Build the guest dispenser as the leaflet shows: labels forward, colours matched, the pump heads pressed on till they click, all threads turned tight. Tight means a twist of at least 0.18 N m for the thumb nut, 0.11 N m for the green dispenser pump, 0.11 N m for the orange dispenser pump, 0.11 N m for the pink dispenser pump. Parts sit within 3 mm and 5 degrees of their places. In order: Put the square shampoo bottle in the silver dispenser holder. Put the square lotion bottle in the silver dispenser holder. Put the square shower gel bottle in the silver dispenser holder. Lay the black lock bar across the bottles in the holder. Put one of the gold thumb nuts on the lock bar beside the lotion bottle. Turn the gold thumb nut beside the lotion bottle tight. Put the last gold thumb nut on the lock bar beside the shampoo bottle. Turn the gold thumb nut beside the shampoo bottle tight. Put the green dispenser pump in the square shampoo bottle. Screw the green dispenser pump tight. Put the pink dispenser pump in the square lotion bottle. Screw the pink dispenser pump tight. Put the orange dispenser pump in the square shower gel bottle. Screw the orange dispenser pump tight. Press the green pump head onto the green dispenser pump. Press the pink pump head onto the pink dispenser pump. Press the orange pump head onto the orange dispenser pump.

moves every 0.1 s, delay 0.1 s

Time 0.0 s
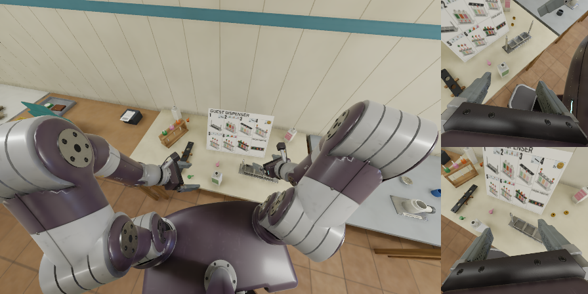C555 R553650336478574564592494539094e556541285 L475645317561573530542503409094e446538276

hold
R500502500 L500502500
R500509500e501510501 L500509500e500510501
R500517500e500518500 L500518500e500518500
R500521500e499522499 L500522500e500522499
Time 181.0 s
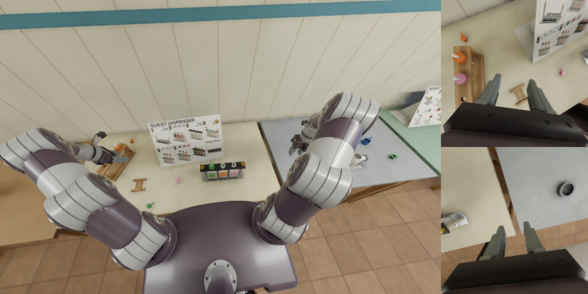C556 R600665356499600499600501504038e575558315 L368668355518588545593499464055e399571298

L456509516504461501500
L456509516504461501500
L456510515503462502500
L458509514503463502500
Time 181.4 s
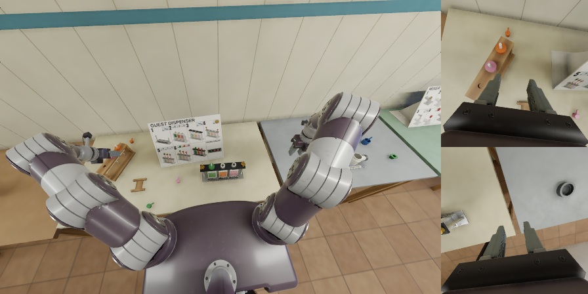C556 R600665356499600499600501504038e575558315 L350672361490585551598499520055e397577301

L465507512503469503500
L473504509502477503500
L486501505501487502500
L496499502
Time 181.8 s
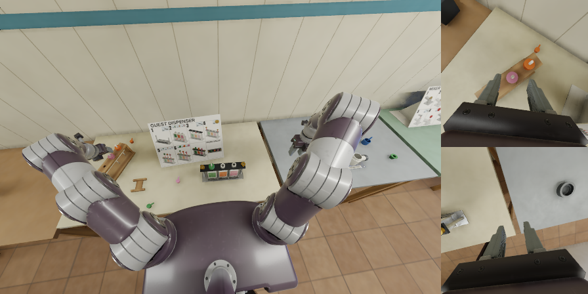C556 R600665355499600499600501504038e575558314 L338675365472584547586499551055e396582304

hold
hold
hold
hold
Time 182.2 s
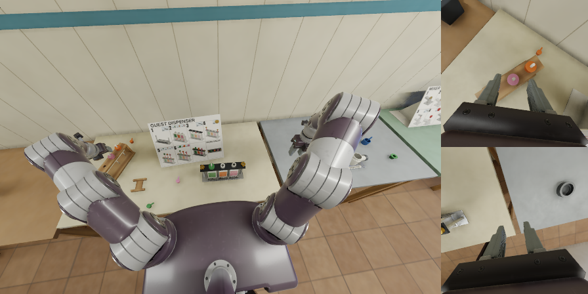C556 R600665355499600499600501504038e575558315 L338675365471583547585500553055e396582305

L501500499
R501500499 L502500499
hold
hold
R501499499
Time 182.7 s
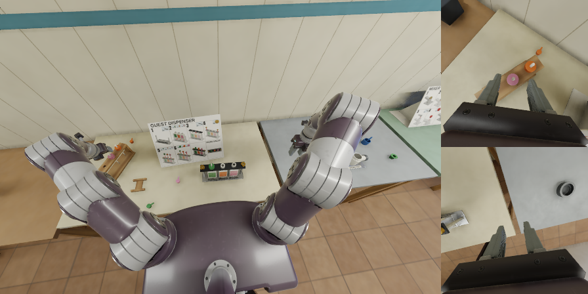C556 R600665355499600499600501504038e575558315 L338675366471583547585500553055e396582305

hold
Re497505498 L500505500
L499517502
L497525504
L495527506
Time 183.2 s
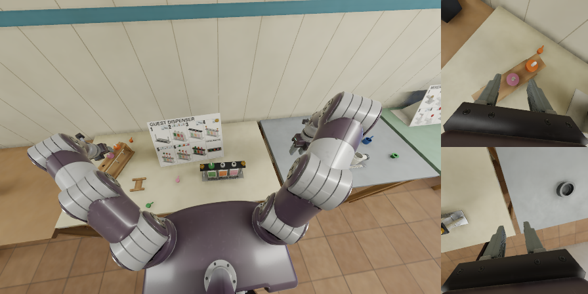C556 R600663356499600499600501504038e574557314 L337679367471583547585500553055e395586306

L496525505
L497519505
L498510503
L500504501500499500500
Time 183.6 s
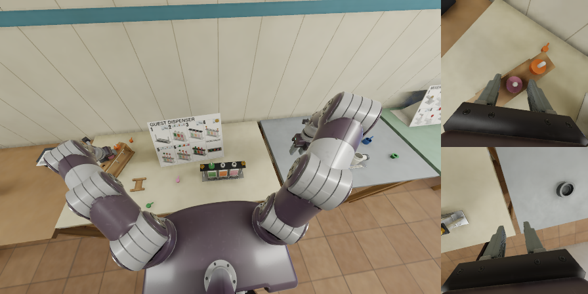C556 R600663355499600499600501504038e575557314 L336688369471584547585500552055e393595308

hold
hold
hold
L501499499500500500460
L501499499500500500460
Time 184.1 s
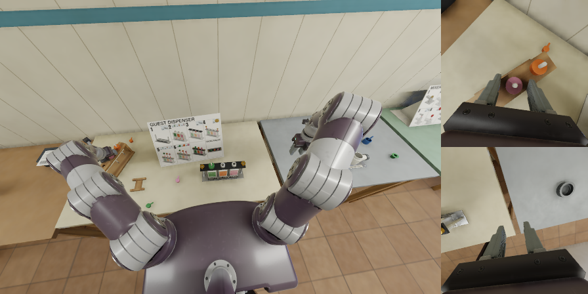C556 R600663355499600499600501504038e574557314 L336688369471584546585500553055e393595308

L501499499500500500460
L501499499500500500490
L501493499500500500490
L501483499500501500490
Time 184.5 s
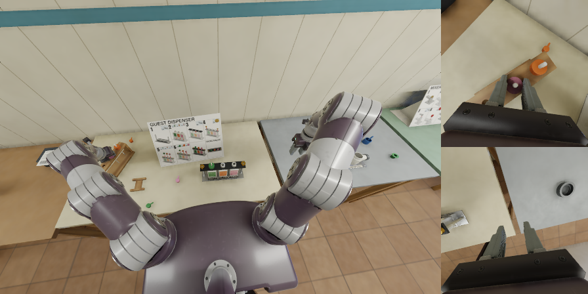C556 R600663355499600499600501504038e574557314 L336688369471584546585500553032e394595308

L500473499
L500468498
L501466498
L501466499500500500500
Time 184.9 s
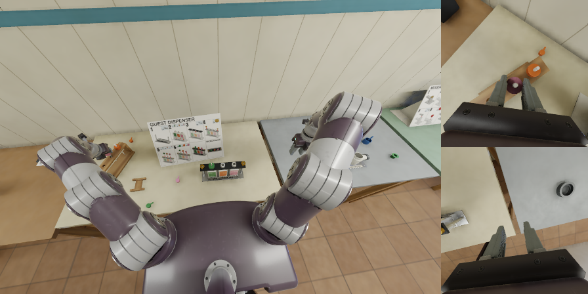C556 R600663355499600499600501504038e574557314 L336679369471584547585500553032e394588307

L500468499
L500471499
L501479499
L501488499
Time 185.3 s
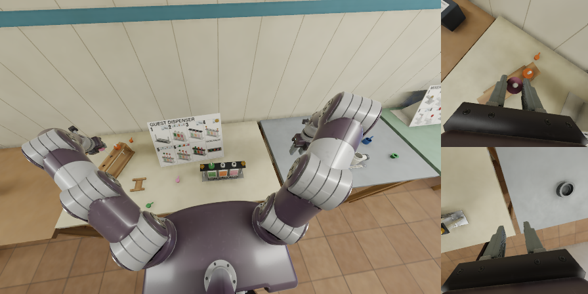C556 R600663356499600499600501504038e574557314 L336666369471584547585500553032e397579305

L501497499
hold
hold
L513498498500503500500
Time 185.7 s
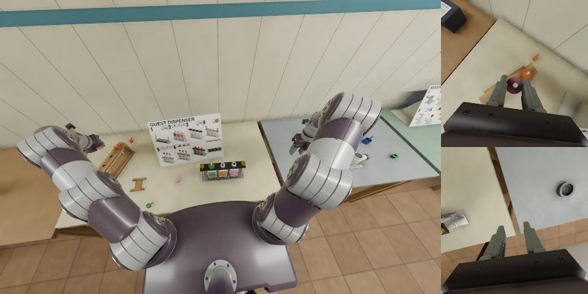C556 R600663356499600499600501504038e574557314 L336663369471584546585500553032e397577305

L528497497500507500500
L542496496500511500500
L551496495500514500500
L556496495500516500500
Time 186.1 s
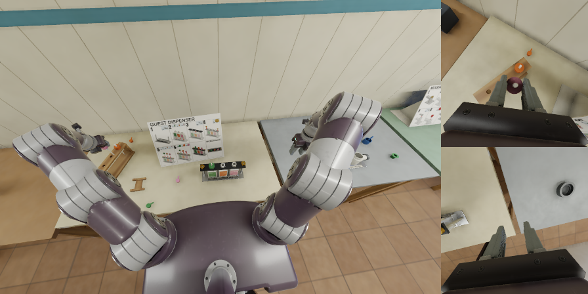C556 R600663355499600499600501504038e574557314 L349663368476583550591501542032e404569304

L558496494500516499500
L557497494500516499500
L557497494500516499500
L558497495499516499500
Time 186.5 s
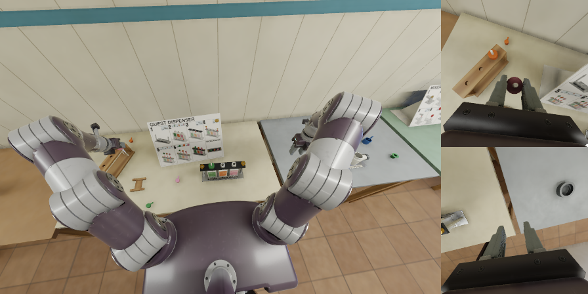C556 R600663356499600499600501504038e574557314 L372661367487583554598501521032e413562301

L558496494499516499500
L557496494500516499500
L557497494500517499500
L557497494500517499500
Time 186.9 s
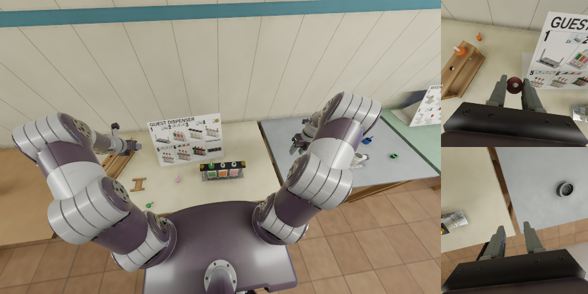C556 R600663356499600499600501504038e574557314 L393660365498584555600501501032e421559299

L557496494500516499500
L557496494500516499500
L557497493500516499500
L557497493500516499500
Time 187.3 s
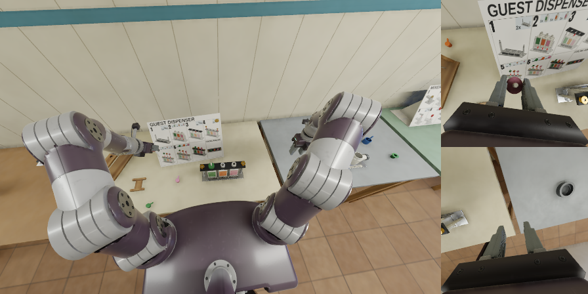C556 R600663356499600499600501504038e574558314 L420659363512584553597501475032e434555296

L556496493500516499500
L556496494500516498500
L556496493500517498500
L556496493500517499500
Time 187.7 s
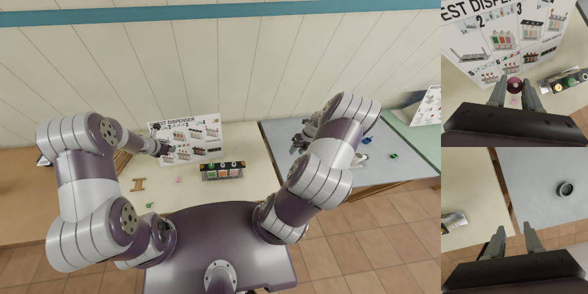C556 R600664356499600499600501504038e574558314 L444658361524584549589501454032e442553294

L556496493500516499500
L556496493500516499500
L556496493500516499500
L556496492500516499500
